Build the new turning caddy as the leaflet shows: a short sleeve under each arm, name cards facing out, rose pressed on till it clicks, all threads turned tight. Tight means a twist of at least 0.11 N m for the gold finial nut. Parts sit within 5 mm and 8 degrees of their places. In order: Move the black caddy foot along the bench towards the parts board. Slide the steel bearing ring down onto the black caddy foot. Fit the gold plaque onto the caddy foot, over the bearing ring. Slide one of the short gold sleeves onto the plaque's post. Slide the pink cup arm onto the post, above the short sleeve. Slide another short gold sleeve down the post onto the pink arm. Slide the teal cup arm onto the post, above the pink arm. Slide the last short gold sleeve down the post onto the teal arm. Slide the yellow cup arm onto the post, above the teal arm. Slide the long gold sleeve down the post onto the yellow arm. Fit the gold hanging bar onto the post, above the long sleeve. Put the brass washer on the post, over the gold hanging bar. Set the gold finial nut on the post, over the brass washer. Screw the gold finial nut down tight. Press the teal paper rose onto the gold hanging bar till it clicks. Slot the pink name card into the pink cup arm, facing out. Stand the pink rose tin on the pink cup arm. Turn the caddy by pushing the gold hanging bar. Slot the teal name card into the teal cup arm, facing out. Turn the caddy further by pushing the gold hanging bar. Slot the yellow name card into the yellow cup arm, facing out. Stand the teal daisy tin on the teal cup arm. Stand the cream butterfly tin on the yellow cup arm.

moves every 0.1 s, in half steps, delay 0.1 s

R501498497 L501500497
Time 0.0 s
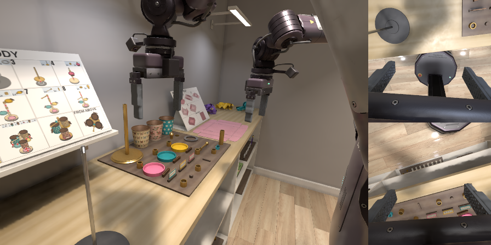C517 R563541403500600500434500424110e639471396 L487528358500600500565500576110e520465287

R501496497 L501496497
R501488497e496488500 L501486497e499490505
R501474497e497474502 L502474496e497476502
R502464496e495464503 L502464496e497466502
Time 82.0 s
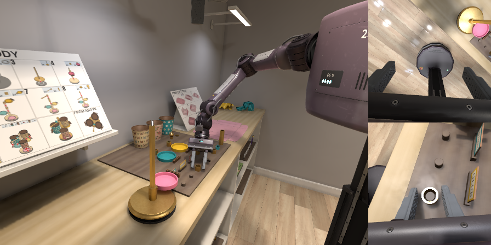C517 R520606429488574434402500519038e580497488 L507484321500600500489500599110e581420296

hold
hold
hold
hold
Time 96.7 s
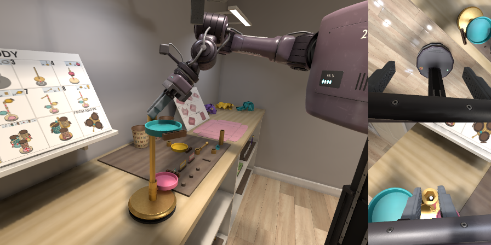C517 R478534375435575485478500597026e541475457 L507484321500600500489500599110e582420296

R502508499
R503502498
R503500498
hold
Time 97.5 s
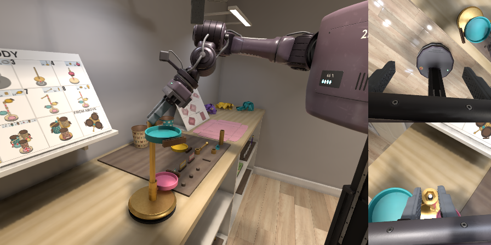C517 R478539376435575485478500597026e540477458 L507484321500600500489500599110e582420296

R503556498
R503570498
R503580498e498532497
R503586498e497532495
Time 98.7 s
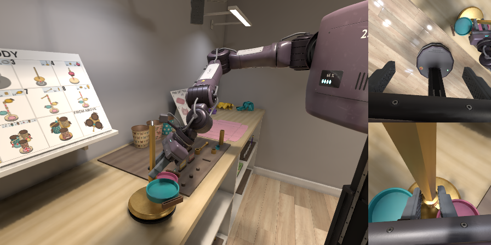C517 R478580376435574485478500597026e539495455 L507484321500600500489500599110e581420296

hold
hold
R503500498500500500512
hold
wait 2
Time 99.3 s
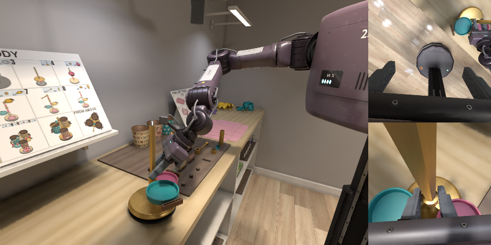C517 R478581376435574485478500598026e539495455 L507484321500600500489500599110e581420296

hold
hold
R505494501
R514488504
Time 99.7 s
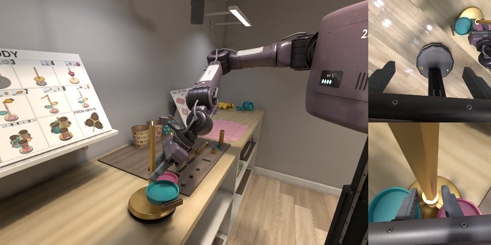C517 R478581375435574485478500597038e539496455 L507484321500600500489500599110e581420296

R528480509
R546474515e510484522
R557478529
R557490550501502502500
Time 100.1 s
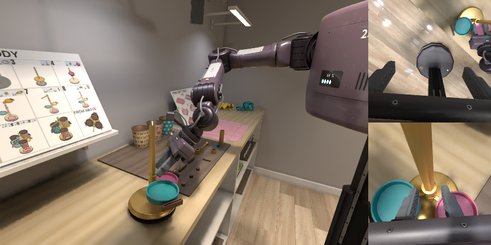C517 R484578377435574485478500597038e541493459 L507484321500600500489500599110e582420296

R555504570500504500500
R553512583500504500500
R552516585500504500500
R553518587500504500500
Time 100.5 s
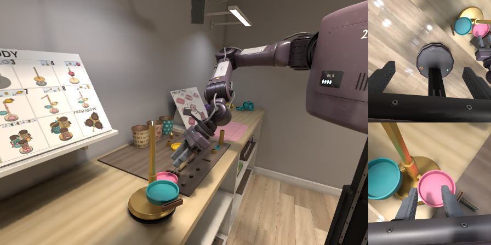C517 R497578392434574486480500598038e553492473 L507484321500600500489500599110e581420296

R553518587500504500500
R554518584500504500500e607506556
R554518584e610502545
R554518589501504502500e605490533
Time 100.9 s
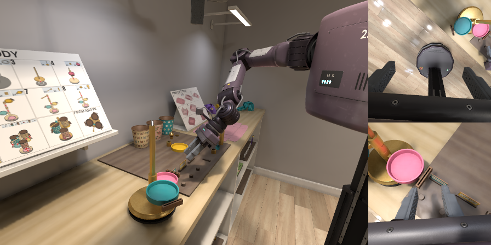C517 R507582409434574488483500599038e575492487 L507484321500600500489500599110e581420296

R553516587501504502500
R553518587
R554518584500504500500e574470508 Le495502503
R554518584500506500500e557462502
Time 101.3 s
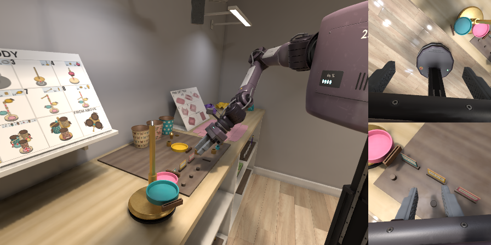C517 R520586432434574490485500599038e598488493 L507484321500600500489500599110e581420296

R552518585
R551516586501504502500
R553518587
R555518586500504500500
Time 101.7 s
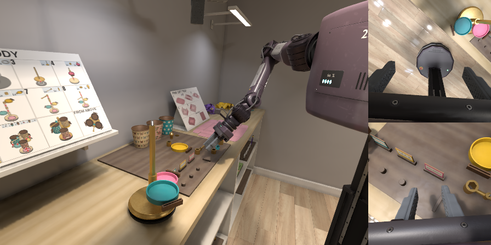C517 R530590449434574492488500599038e611480493 L507484321500600500489500599110e581420296

R551516579500504500500
R543512570500504500500e507482496
R533510552e499488498
R521506532502502499500
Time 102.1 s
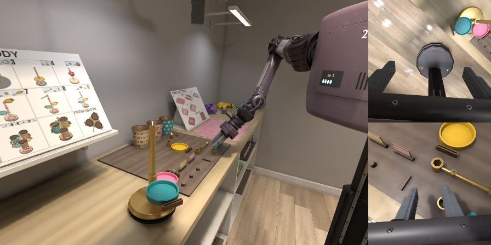C517 R541594467433574494491500600038e616474491 L507484321500600500489500599110e581420296

R512502516
R507500505
hold
hold
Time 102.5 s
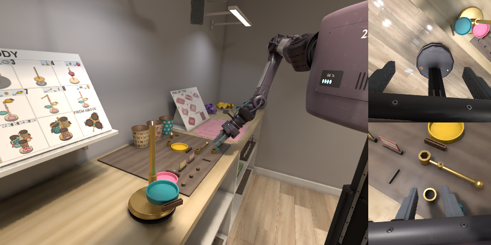C517 R545595474434575495492500600038e616473491 L507484321500600500489500599110e581420296

hold
R496508498
R494520497e465520507
R491532496e449528509
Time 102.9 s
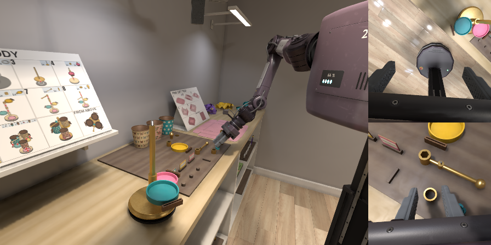C517 R544597474433574495492500600038e615474491 L507484321500600500489500599110e581420296

R491540496499500503500e447538508
R492534498e456536505
R498524497e469522502
R501510497
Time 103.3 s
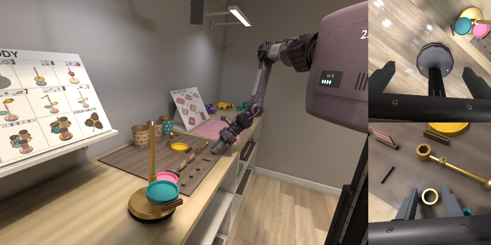C517 R542605474433574495492500600038e604481493 L507484321500600500489500599110e581420296

hold
hold
hold
R502498499500500500462
hold
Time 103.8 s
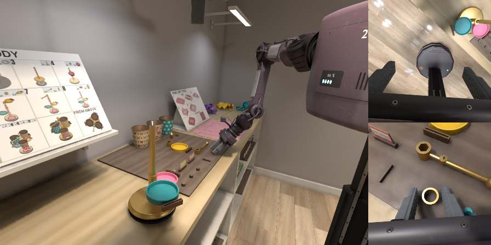C517 R542606473433574495492500600038e602482493 L507484321500600500489500599110e581420296

hold
hold
hold
hold
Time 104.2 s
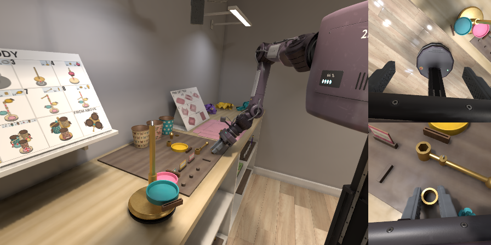C517 R542606474433574495492500600025e603482493 L507484321500600500489500599110e581420296

R502496499
R502488499
R501474497
R499450494
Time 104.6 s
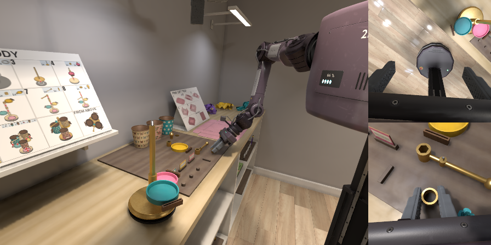C517 R542604474433574495492500600025e603481493 L507484321500600500489500599110e581420296

R495432484500498500500
R483430463500492500500
R467436440500486500500
R455440427500482500500
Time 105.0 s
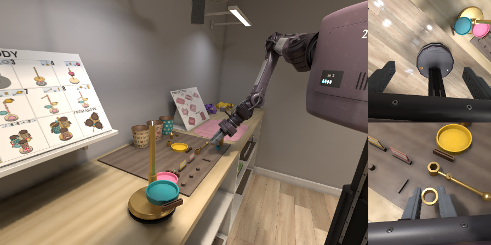C517 R539590468433574492488500599025e612471491 L507484321500600500489500599110e581420296

R449442421500480500500e514494496
R449444416500478500500e507504500
R450444415500478500500e498510504
R453444416500480500500
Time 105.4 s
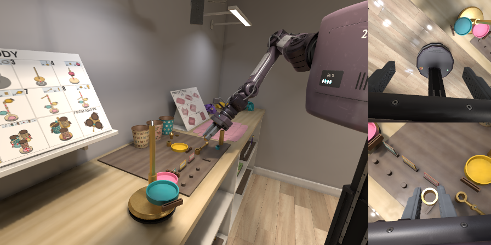C517 R527578450435574482473500596025e615469490 L507484321500600500489500599110e581420296

R453444416500480500500
R451444417500480500500
R450444415499480498500
R450444418499480498500
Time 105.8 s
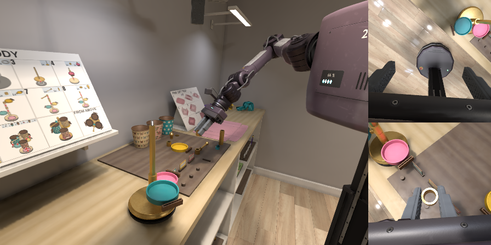C517 R517567434438574473460499592025e611474492 L507484321500600500489500599110e581420296

R450444418500480500500
R451444417500480500500
R453442416500480500500
R453442416500480500500
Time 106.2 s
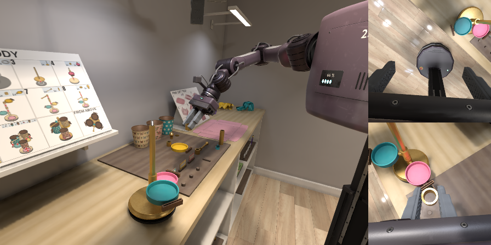C517 R504553414444574463444500583025e596483493 L507484321500600500489500599110e581420296

R453444416500480500500
R453444416500480500500
R454446418501480502500e400518456
R459450427501482502500e414508456
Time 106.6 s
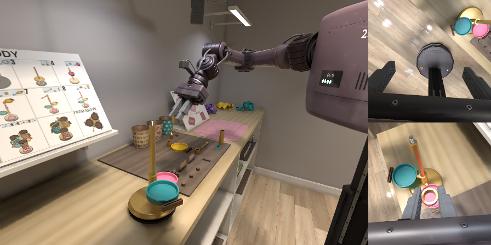C517 R493541395451574454432500573025e575492487 L507484321500600500489500599110e581420296

R466456439500486500500
R479468457498490501500
R489482474498494501500
R497490488
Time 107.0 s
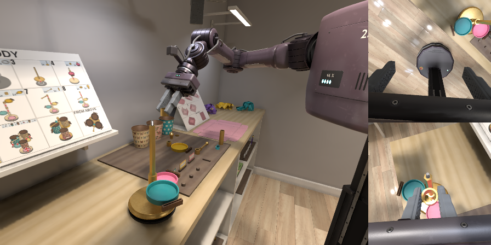C517 R486533383455574450425500566025e560493479 L507484321500600500489500599110e581420296

R502496496500498500500
R502498499
hold
hold
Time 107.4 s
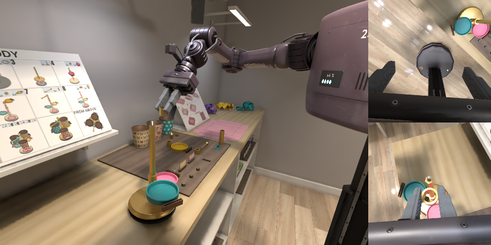C517 R486532383456574449424500565025e559493478 L507484321500600500489500599110e581420296

hold
R496498489
R488498479501500502500
R476500468
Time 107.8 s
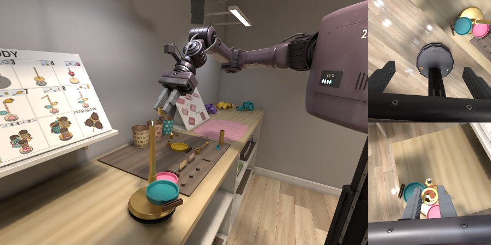C517 R484532381456574449424500565025e558493477 L507484321500600500489500599110e581420296

R471502459
R479512468
R490522483
R499526494
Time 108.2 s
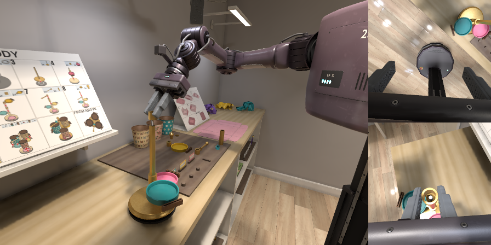C517 R479534375456574449424500565025e551495471 L507484321500600500489500599110e581420296

R504526500
R504524500
R503526498
R502542499
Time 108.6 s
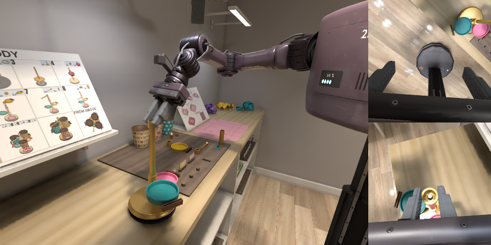C517 R479540374456574449424500565025e551497471 L507484321500600500489500599110e581420296

R502562499
R503578498
R503588498
R502592499
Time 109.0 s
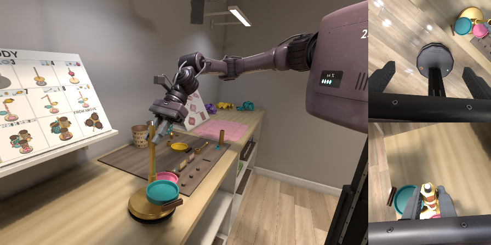C517 R479556374456574449424500565025e553502471 L507484321500600500489500599110e581420296

R503588498
R503572498
R504550500
R504534500
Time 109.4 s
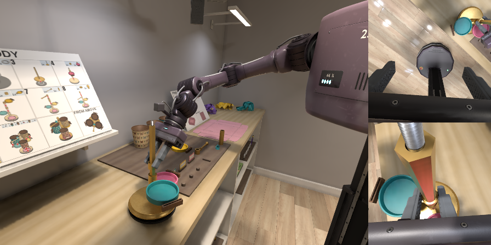C517 R478574374456574449424500565025e554509469 L507484321500600500489500599110e581420296

R503522498
R502510499
hold
hold
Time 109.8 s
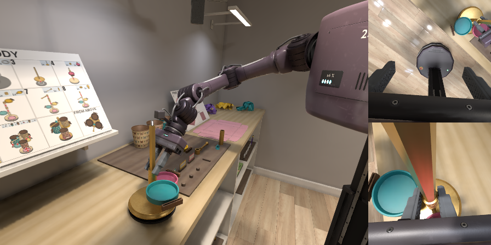C517 R479578374456574449424500565025e555511469 L507484321500600500489500599110e581420296

hold
R503500498500500500513
Re494494497
hold
hold
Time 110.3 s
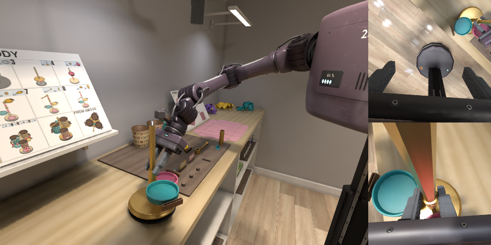C517 R479578374455574449424500565025e554511469 L507484321500600500489500599110e581420296

hold
hold
R504494502
R510488508
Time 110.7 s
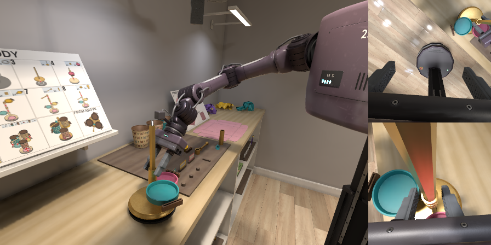C517 R479579374456574449424500565038e554510469 L507484321500600500489500599110e581420296

R519480521500502500500
R529472538500506500500
R528476548500512500500
R517488553500520500500
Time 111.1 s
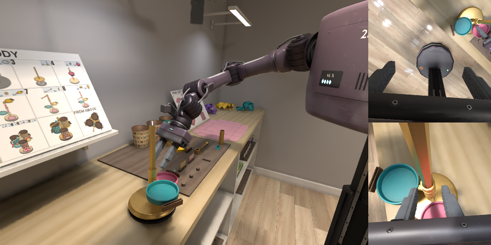C517 R483574381454574451427500568038e559508474 L507484321500600500489500599110e581420296

R506498554500528500500
R499504554500532500500
R497508555500534500500
R496510556501536502500
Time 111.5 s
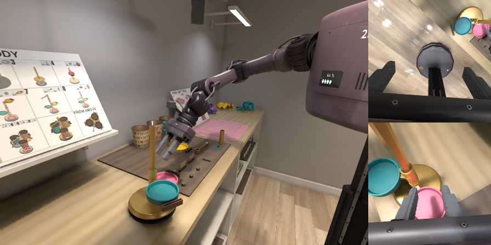C517 R484574394444574462443500582038e566505480 L507484321500600500489500599110e581420296

R497510558503538501500
R498508557500538500500
R498508557500536500500
R498510557500536500500
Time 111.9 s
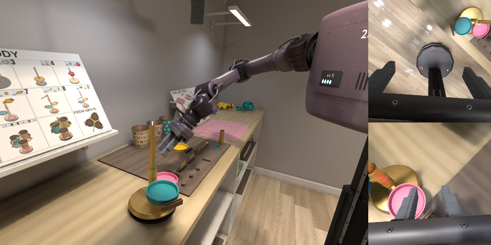C517 R483577407436574479469500595038e570504483 L507484321500600500489500599110e581420296

R499510558500536500500
R499508558502536499500
R501508557502536499500
R500508556501536502500
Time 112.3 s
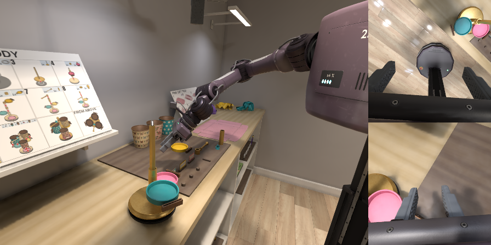C517 R482579420433574498497500600038e572504484 L507484321500600500489500599110e581420296

R499508558501538502500
R501510557500538500500
R503510556500536500500
R501508557502536499500
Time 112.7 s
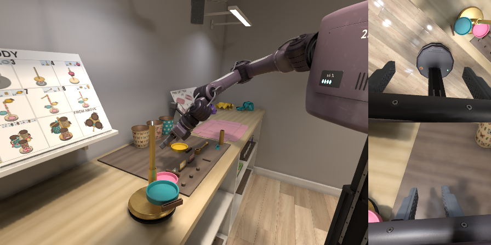C517 R482581432434574515522500598038e572505483 L507484321500600500489500599110e581420296

R503508556502536499500
R503508556500536500500e483510487
R504508558500536500500
R504506558502538499500
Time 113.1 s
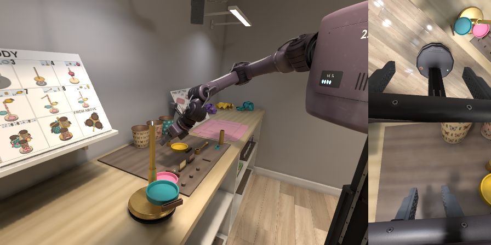C517 R482584447442574534551500586038e570507482 L507484321500600500489500599110e581420296

R506508554502538499500
R505508555500536500500
R505510555500536500500
R506508554500536500500
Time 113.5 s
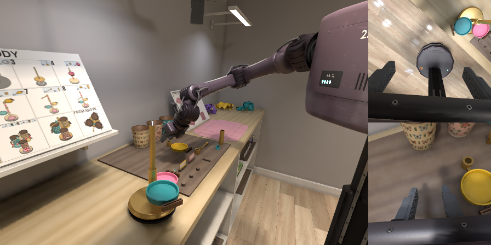C517 R482586460454574549573500568038e567511479 L507484321500600500489500599110e581420296

R506508554502536499500
R506508554502538499500
R505508553500538500500
R507508552500536500500
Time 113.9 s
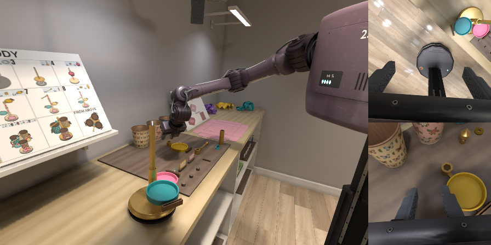C517 R483589472471574560590500544038e564515474 L507484321500600500489500599110e581420296

R507508552501536502500
R507506552503536501500
R508504549502534499500
R505504541500530500500
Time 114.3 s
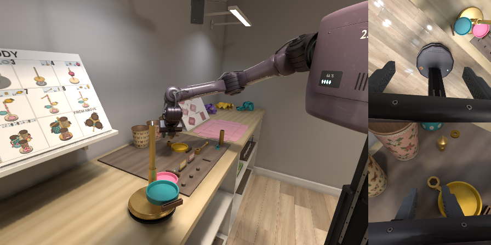C517 R484591484488574566598500518038e559518469 L507484321500600500489500599110e581420296

R504504530500522500500
R504500519500514500500
R505498509
R504496502501502502500
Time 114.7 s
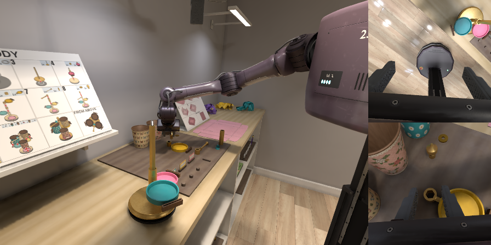C517 R484592491499575567600499503038e555518465 L507484321500600500489500599110e581420296

R504498500
hold
hold
R502506499
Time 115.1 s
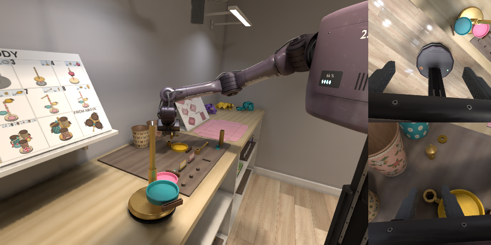C517 R484592491499574567600500502038e555518465 L507484321500600500489500599110e582420296

R502518503
R501530506
R502538508
R503532505
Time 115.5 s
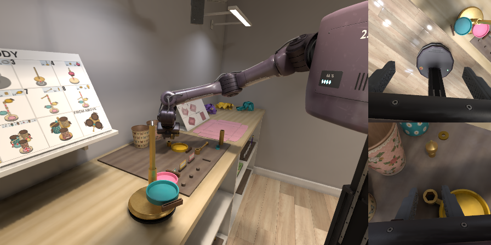C517 R484598493499574567600500502038e555519465 L507484321500600500489500599110e581420296

R504522502501500502500
R503510501
hold
hold
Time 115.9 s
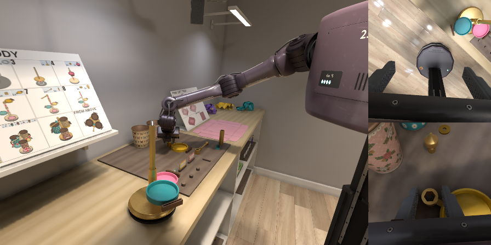C517 R484603494499574567600500502038e555521464 L507484321500600500489500599110e581420296

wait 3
R503498498500500500462
hold
hold
R503496498
hold
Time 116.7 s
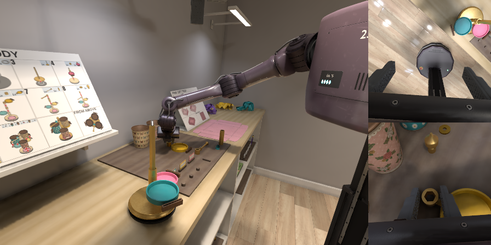C517 R484603494499574567600500502027e555520464 L507484321500600500489500599110e581420296

hold
R503490498
R503480498
R502464496
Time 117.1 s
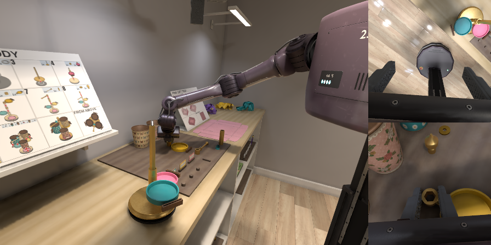C517 R484602494499574567600500502026e555520464 L507484321500600500489500599110e581420296

R502444492500496500500
R504440484500488500500
R505448476500480500500
R505460469499474498500
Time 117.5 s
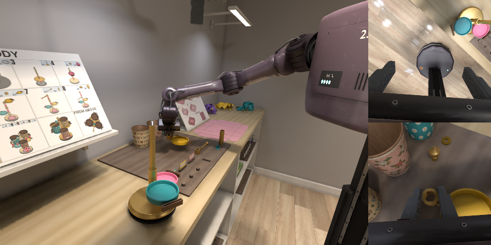C517 R484592492495574567600501507026e557518468 L507484321500600500489500599110e582420296

R506470462499468498500
R505476458500464500500
R507476457500464500500
R507476457500464500500
